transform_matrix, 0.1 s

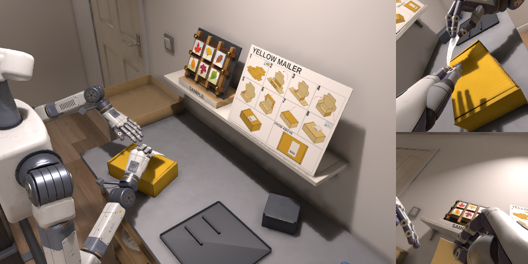R 468 14 995, 75 58 -31, 32 9 94, 0, tips 15 40 123, 20 51 125, 4 51 125, -12 51 121, -28 49 110. L 463 211 940, 3 -9 -100, -39 92 -9, 30, tips 55 -104 75, 27 -144 97, 4 -153 102, -18 -145 97, -40 -123 85. Base. Camera -50 -1027 1899, 49 65 -58, 79 -61 -1
right matrix: -0.579 0.321 0.750 0.468 0.807 0.090 0.584 0.014 0.120 0.943 -0.311 0.995; gripper: 0.000; thumb: 0.015 0.040 0.123; index: 0.020 0.051 0.125; middle: 0.004 0.051 0.125; ring: -0.012 0.051 0.121; little: -0.028 0.049 0.110
left matrix: -0.922 -0.386 0.035 0.463 -0.387 0.918 -0.088 0.211 0.002 -0.095 -0.996 0.940; gripper: 0.030; thumb: 0.055 -0.104 0.075; index: 0.027 -0.144 0.097; middle: 0.004 -0.153 0.102; ring: -0.018 -0.145 0.097; little: -0.040 -0.123 0.085
base: 0.000 0.000 0.000

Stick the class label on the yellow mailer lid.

right matrix: -0.579 0.321 0.749 0.467 0.806 0.087 0.586 0.011 0.123 0.943 -0.309 0.995; thumb: 0.015 0.047 0.121; index: 0.020 0.045 0.123; middle: 0.004 0.049 0.124; ring: -0.012 0.052 0.121
left matrix: -0.922 -0.386 0.035 0.463 -0.387 0.918 -0.084 0.208 0.000 -0.091 -0.996 0.940; gripper: 0.029; index: 0.027 -0.143 0.097; little: -0.041 -0.123 0.084
base: 0.000 0.000 0.001
